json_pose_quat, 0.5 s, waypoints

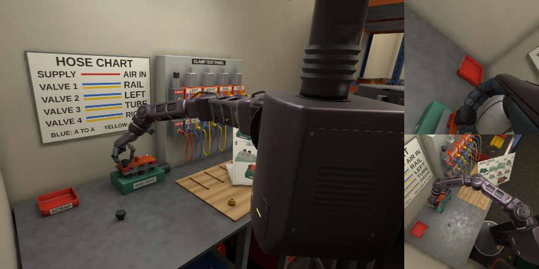R 530 -466 123, 0 0 -100, 84 54 0, 27, tips 12 18 104, 20 58 105, 6 58 106, -8 36 47, -18 35 43. Base. Camera 203 325 497, 4 -95 -30, -100 -5 4
{"arm": {"position": [0.530, -0.466, 0.123], "rotation": [0.001, 0.480, 0.877, 0.000], "gripper": 0.027, "thumb": [0.012, 0.018, 0.104], "index": [0.020, 0.058, 0.105], "middle": [0.006, 0.058, 0.106], "ring": [-0.008, 0.036, 0.047], "little": [-0.018, 0.035, 0.043]}, "base": [0.000, 0.000, 0.000]}

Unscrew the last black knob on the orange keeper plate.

{"arm": {"position": [0.529, -0.465, 0.123], "rotation": [-0.002, 0.762, 0.648, -0.002], "gripper": 0.038, "thumb": [0.013, 0.014, 0.104], "index": [0.020, 0.065, 0.105], "middle": [0.006, 0.064, 0.106], "ring": [-0.008, 0.034, 0.053], "little": [-0.017, 0.033, 0.048]}}
